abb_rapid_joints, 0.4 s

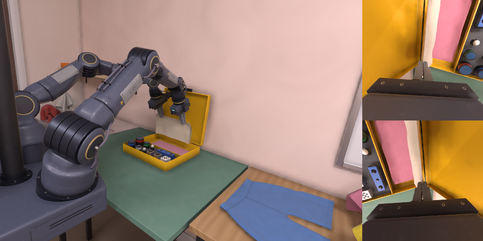R joints -22 60 -16 53 -14 50 -70, 712 -78 189, 40 0 -92, 92 -1 40, 2. L joints -4 61 25 53 -56 59 -55, 714 82 189, 41 0 -91, -91 1 -41, 2. Torso joints 501. Base. Camera -195 -719 502, 78 56 -27, 60 -79 8
T_ROB_R: MoveAbsJ [-22.1,60.1,-16.2,53.2,-13.9,49.8,-70.2], vmax, fine, tool0;
T_ROB_R: g_MoveTo 1.9;
T_ROB_L: MoveAbsJ [-4.2,61.2,25.4,53.0,-56.1,59.2,-55.1], vmax, fine, tool0;
T_ROB_L: g_MoveTo 1.9;
Set_torso [501.3];
Set_base [0.0,0.0,0.0];

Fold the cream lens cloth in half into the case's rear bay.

T_ROB_R: MoveAbsJ [-19.2,66.0,-15.0,43.1,-13.4,52.1,-72.1], vmax, fine, tool0;
T_ROB_R: g_MoveTo 3.4;
T_ROB_L: MoveAbsJ [-5.4,67.2,24.9,43.0,-56.1,59.8,-58.9], vmax, fine, tool0;
T_ROB_L: g_MoveTo 3.5;
Set_base [-0.1,-0.1,0.0];
